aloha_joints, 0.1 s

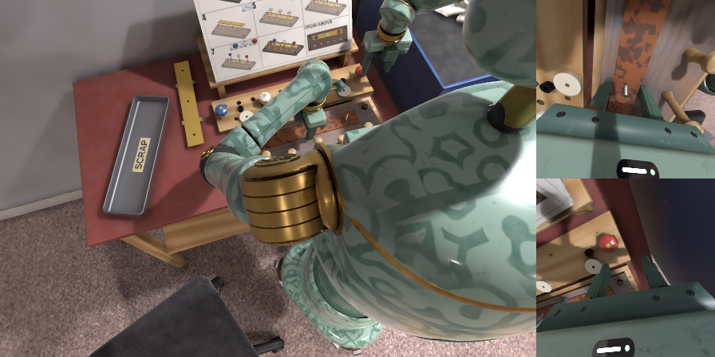R joints 102 21 -129 87 -97 63 -130, 497 -140 91, 1 0 -100, -10 -99 0, 54. L joints 40 22 -60 103 85 -126 20, 385 89 32, 0 0 -100, -100 -7 0, 46. Torso joints 369. Base. Camera -84 284 865, 38 -6 -92, -22 -98 -3
[0.692, 0.378, -1.051, 1.795, 1.483, -2.195, 0.357, 0.42, 1.785, 0.363, -2.258, 1.518, -1.696, 1.091, -2.271, 0.49, 0.369, 0.000, 0.000, 0.000]

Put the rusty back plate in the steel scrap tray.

[0.702, 0.380, -1.052, 1.803, 1.504, -2.209, 0.373, 0.32, 1.785, 0.364, -2.258, 1.519, -1.697, 1.091, -2.270, 0.49, 0.369, 0.000, 0.000, 0.000]
